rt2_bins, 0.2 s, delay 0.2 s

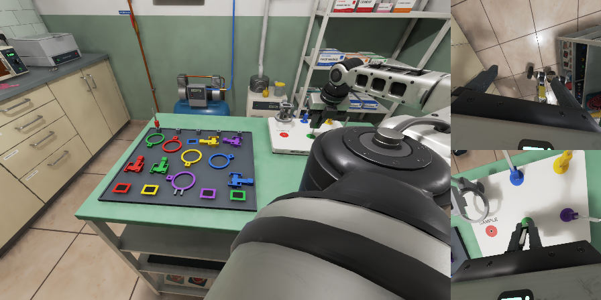R 143 -712 939, 14 -27 -95, -87 -49 0, 12. L 420 358 1069, 0 0 -100, 0 -100 0, 110. Base. Head -55 40. Camera 89 -70 1283, 44 -63 -64, -82 -57 0

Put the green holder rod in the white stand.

0 128 128 124 128 128 128 255 128 128 128 128 128 128 0 128 128 128 128 128
